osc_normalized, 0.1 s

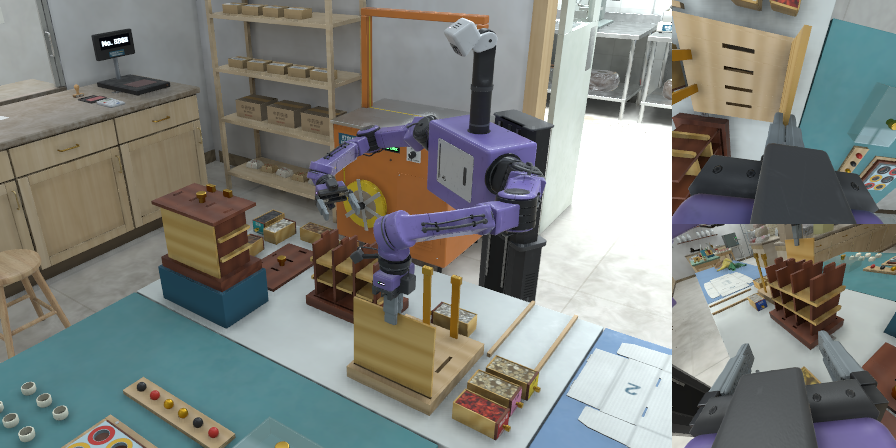R 459 -115 172, 3 96 -29, 100 -3 0, 94. L 593 506 207, 2 1 -100, 86 50 3, 5. Base. Camera 1122 1537 1009, -32 -84 -44, -93 38 -3

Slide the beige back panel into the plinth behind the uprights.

[0.000, 0.000, 0.000, 0.000, 0.000, 0.000, -1.00, 0.000, 0.000, 0.000, 0.000, 0.000, 0.000, 1.00, 0.000, 0.000, 0.000]
